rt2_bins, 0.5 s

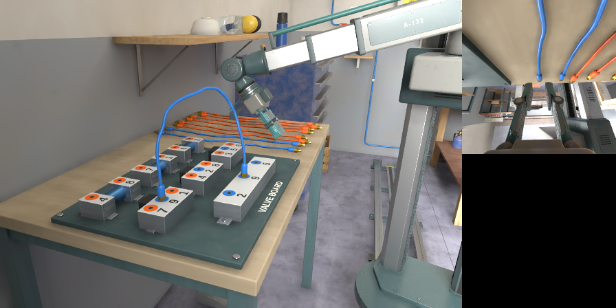R 285 -445 59, -15 61 -78, -97 -24 0, 24. Base. Camera 1192 42 355, -76 -55 -34, -59 81 0

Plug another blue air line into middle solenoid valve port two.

0 122 150 110 140 132 130 192 128 128 128
